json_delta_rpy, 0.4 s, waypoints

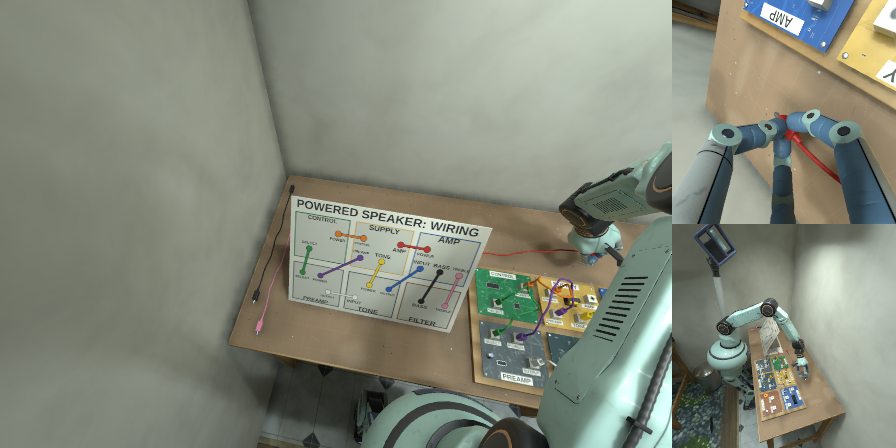R 506 -384 74, 6 -63 -77, 10 78 -62, 4, tips 0 -5 144, 12 5 146, -12 5 146. Base. Camera 37 224 754, 53 11 -84, 20 -98 0

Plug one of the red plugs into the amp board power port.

{"arm": {"position": {"x": 27.6, "y": -2.9, "z": 95.7}, "rotation": {"roll": 9.5, "pitch": -11.7, "yaw": -7.9}, "grip": 0.00, "thumb": {"thumb_x": 0.0, "thumb_y": 6.9, "thumb_z": -4.0}, "index": {"index_x": -21.1, "index_y": -7.0, "index_z": -11.9}, "middle": {"middle_x": 21.1, "middle_y": -7.0, "middle_z": -11.9}}, "base": {"forward": 0.0, "left": 0.1, "turn_left": 0.0}}
